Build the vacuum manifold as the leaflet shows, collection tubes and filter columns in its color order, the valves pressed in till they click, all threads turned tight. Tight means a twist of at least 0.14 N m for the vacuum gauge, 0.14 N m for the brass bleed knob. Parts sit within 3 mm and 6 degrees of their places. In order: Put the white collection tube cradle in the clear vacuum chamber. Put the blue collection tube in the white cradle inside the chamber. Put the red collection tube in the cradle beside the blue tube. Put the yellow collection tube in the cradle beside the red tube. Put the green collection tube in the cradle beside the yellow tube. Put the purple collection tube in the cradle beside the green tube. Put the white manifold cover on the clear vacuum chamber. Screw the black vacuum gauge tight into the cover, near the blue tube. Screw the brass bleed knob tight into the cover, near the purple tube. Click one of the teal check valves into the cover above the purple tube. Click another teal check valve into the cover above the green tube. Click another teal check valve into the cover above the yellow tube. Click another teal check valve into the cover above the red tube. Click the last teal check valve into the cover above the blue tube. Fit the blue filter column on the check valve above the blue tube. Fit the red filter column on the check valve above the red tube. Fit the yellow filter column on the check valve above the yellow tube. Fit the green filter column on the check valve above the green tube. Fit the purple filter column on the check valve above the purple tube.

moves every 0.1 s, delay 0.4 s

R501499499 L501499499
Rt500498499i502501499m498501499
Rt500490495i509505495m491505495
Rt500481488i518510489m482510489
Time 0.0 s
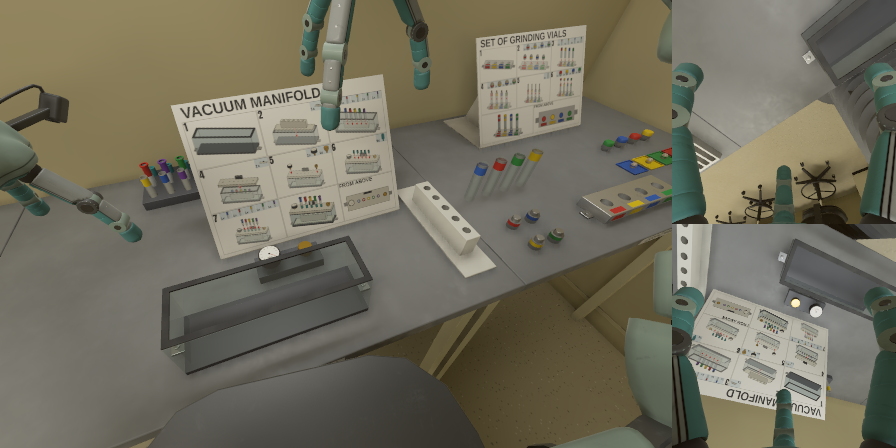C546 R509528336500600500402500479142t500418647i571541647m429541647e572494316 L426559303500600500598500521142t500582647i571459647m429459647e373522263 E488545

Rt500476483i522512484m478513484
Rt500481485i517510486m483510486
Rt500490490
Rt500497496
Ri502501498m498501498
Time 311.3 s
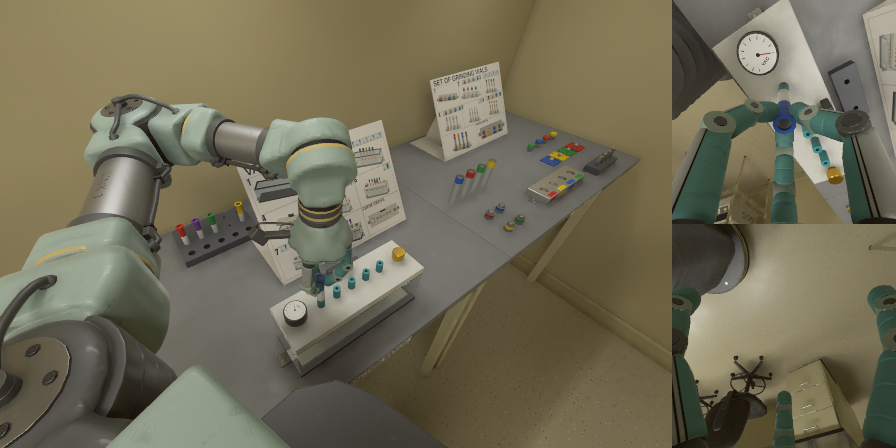C543 R636539229500600500589500454142t500416645i573542646m428542646e626512167 L498600328497600500442498581010t500514646i512494646m490495645e433545350 E535542

Lt500504501m494496501
Li503498501
hold
hold
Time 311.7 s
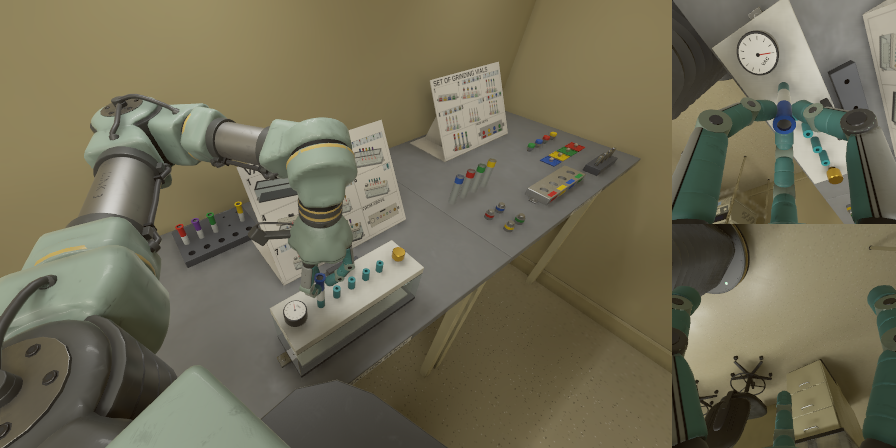C543 R636539229500600500589500454142t500416645i573542646m428542646e626512167 L498600327497600500442498581017t500518646i515492646m487493646e433545350 E535542

hold
L499486499
L497474501
L485469509500503499500
L471477518500507500500
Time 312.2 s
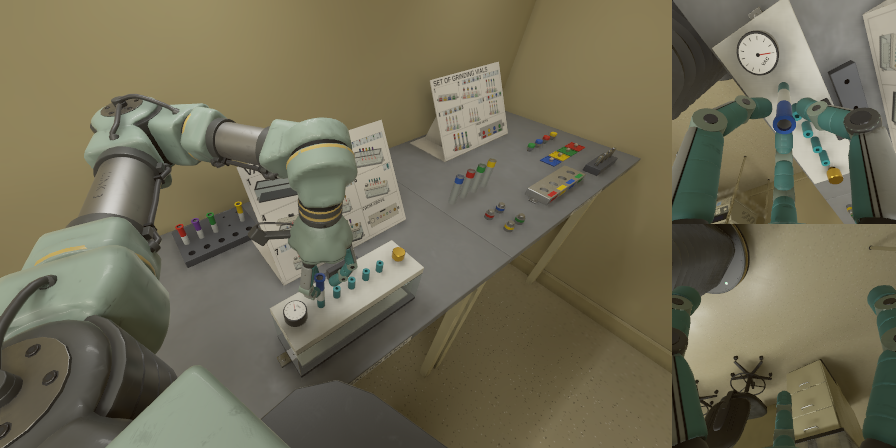C543 R636539229500600500589500454142t500416645i573542646m428542646e626512167 L498600327497600500442498581026t500521647i518490647m482490646e433545350 E535542

L457493526500510500500
L450507531500512500500
L446515533500512500500
L446517534500513500500
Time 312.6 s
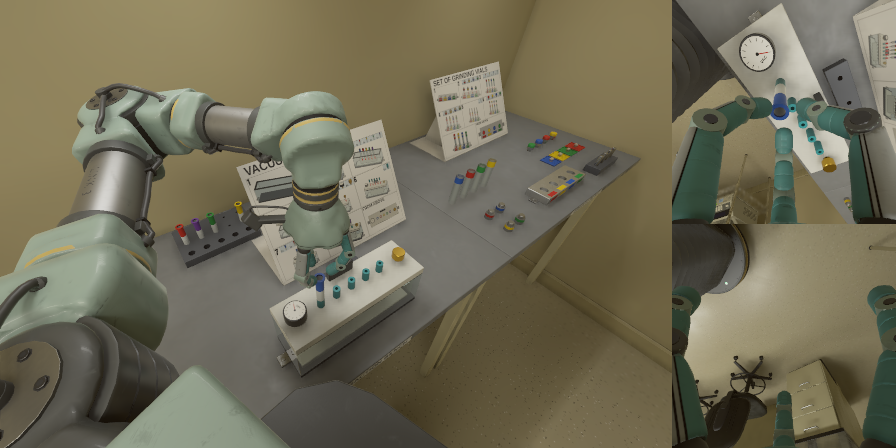C543 R636539229500600500589500454142t500416645i573542646m428542646e626512167 L495593329497600501443498582026t500521647i518490647m482490646e431542349 E535542

L447517534500513500500
L448517534501513501500
L448517533501513501500
L448517533501513500500
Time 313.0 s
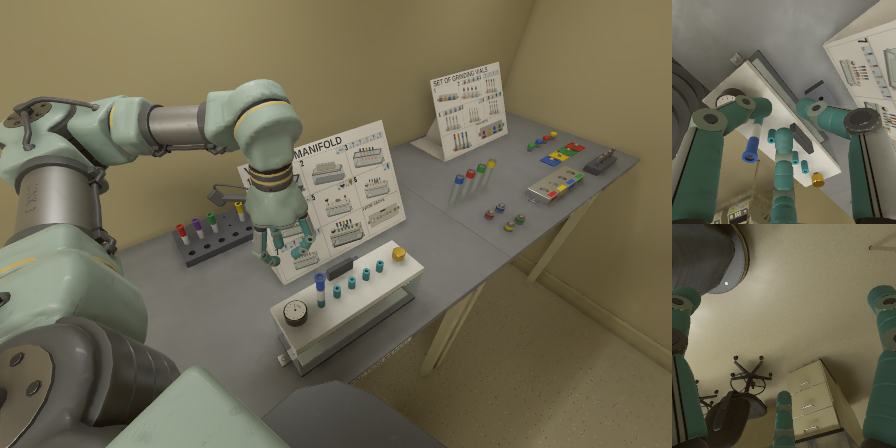C543 R636538229500600500589500454142t500416645i573542646m428542646e627512167 L479595340498600500455499589026t500521647i518490647m482490646e413543340 E535542

L448517533500513499500
L447517534499513498500
L447517534500512499500
L447517534500512499500
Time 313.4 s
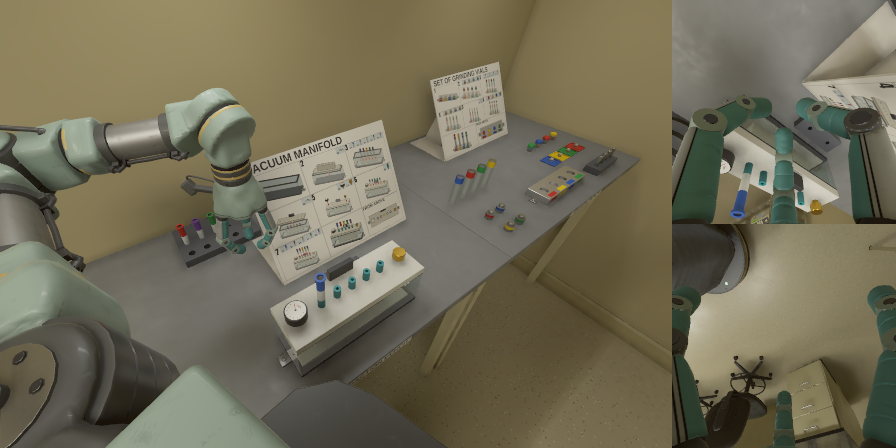C543 R636539229500600500589500454142t500416645i573542646m428542646e627512167 L460601353498600501470499595026t500521647i518490647m482490646e398548328 E535542

L448517533501513500500
L448517533501513500500
L448517533501513501500
L448516533501513501500
